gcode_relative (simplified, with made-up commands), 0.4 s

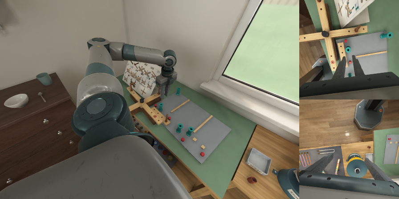R 603 -303 391, 0 0 -100, 0 100 0, 128. L 433 506 178, 0 1 -100, 99 13 1, 25. Base. Head 62 45. Camera 93 73 689, 33 62 -71, 88 -47 0

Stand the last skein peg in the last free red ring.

T1 G91 G1 X0.1 Y-0.3 Z-0.1
T2 G91 G1 X-23.0 Y-67.5 Z-34.0
